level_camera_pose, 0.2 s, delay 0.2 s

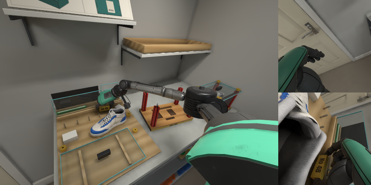R -167 453 541, -20 89 42, -92 -2 -38, 35, tips 15 13 125, 15 83 125, 6 43 69, -10 40 62, -21 40 55. L -469 121 7, 0 100 0, 66 0 -75, 96, tips 15 12 123, 21 -106 124, 4 -106 125, -13 -107 122, -28 -104 102. Base. Head -42 26. Camera 491, 5 52 85, 100 -9 0
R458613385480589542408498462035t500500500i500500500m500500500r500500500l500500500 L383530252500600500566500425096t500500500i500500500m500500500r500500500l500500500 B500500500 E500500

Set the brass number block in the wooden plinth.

R467594382480589542408498462021t501512499i501489499m500500495r500501496l500500497
